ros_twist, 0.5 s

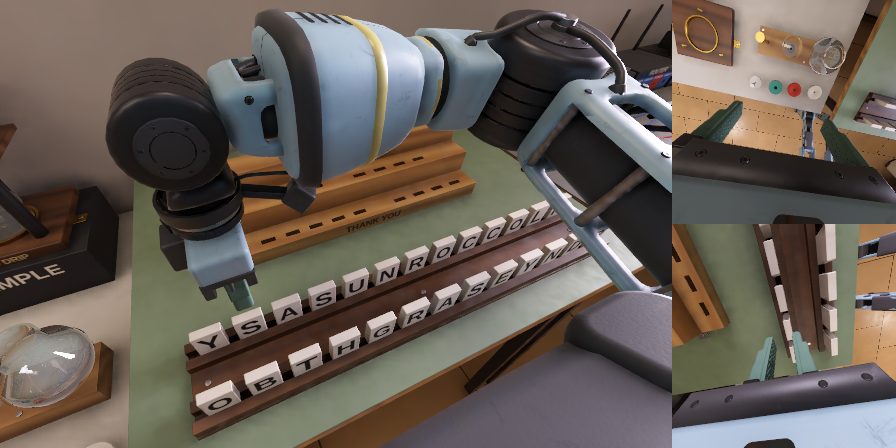R 421 -9 976, 0 0 -100, -100 0 0, 24. L 402 382 1116, 0 0 -100, 0 -100 0, 110. Base. Head -24 46. Camera 195 -32 1290, 63 -28 -72, -41 -91 0

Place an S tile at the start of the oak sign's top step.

right_twist: {linear: {x: -0.006, y: 0.007, z: -0.033}, angular: {x: 0.00, y: 0.00, z: 0.00}}
right_gripper: {position: 0.024}
left_twist: {linear: {x: 0.000, y: 0.000, z: 0.000}, angular: {x: 0.00, y: 0.00, z: 0.00}}
left_gripper: {position: 0.110}
cmd_vel: {linear: {x: 0.000, y: 0.000}, angular: {z: 0.000}}
head: {pan: 0.00, tilt: 0.00}
